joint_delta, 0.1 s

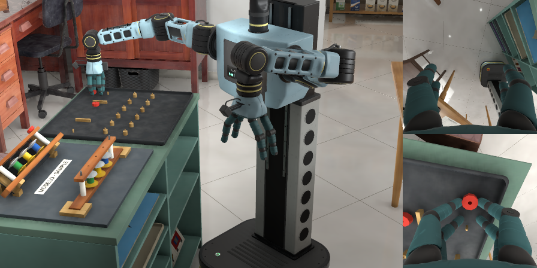R joints 98 103 -109 59 94 -79 90, 231 -738 21, 0 0 -100, -70 -71 0, 24, tips 19 -20 131, 19 20 131, -19 19 131, -19 -19 131. L joints 125 53 -111 68 -74 105 -77, 519 402 277, 0 0 -100, 0 -100 0, 112, tips 19 66 131, 19 -66 131, -19 -66 131, -19 66 131. Torso joints 604. Base. Camera 1496 1327 947, -60 -67 -43, -74 67 -2

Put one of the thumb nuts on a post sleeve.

R500500500500500500500484t500506497i500490496m500491497r500509497
